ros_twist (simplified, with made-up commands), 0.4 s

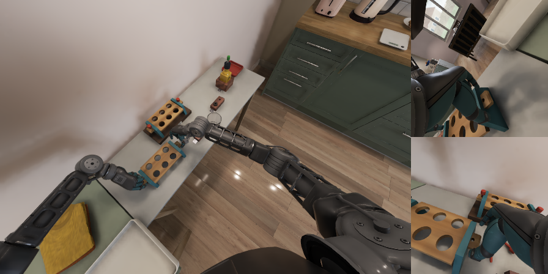R 558 8 953, -15 31 -94, 89 46 1, 43, tips 15 7 124, 15 86 125, 6 44 74, -10 41 66. L 433 239 952, 17 -30 -94, 88 47 1, 43, tips 15 -7 125, 15 -87 125, 6 -44 74, -10 -40 66. Base. Camera 216 -23 1654, 40 -16 -90, -38 -92 0

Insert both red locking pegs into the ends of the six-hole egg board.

right_twist: {linear: {x: 0.000, y: 0.000, z: 0.000}, angular: {x: 0.00, y: 0.00, z: 0.00}}
right_gripper: {position: 0.024}
right_thumb: {thumb_x: -0.001, thumb_y: 0.029, thumb_z: 0.000}
right_index: {index_x: 0.000, index_y: -0.036, index_z: 0.000}
right_middle: {middle_x: 0.000, middle_y: 0.000, middle_z: 0.000}
right_ring: {ring_x: 0.000, ring_y: 0.000, ring_z: 0.000}
left_twist: {linear: {x: 0.001, y: -0.038, z: 0.021}, angular: {x: 0.01, y: 0.08, z: 0.17}}
left_gripper: {position: 0.026}
left_thumb: {thumb_x: 0.000, thumb_y: -0.029, thumb_z: 0.000}
left_index: {index_x: 0.000, index_y: 0.032, index_z: 0.000}
left_middle: {middle_x: 0.000, middle_y: 0.000, middle_z: 0.000}
left_ring: {ring_x: 0.000, ring_y: 0.000, ring_z: 0.000}
cmd_vel: {linear: {x: 0.000, y: 0.000}, angular: {z: 0.000}}
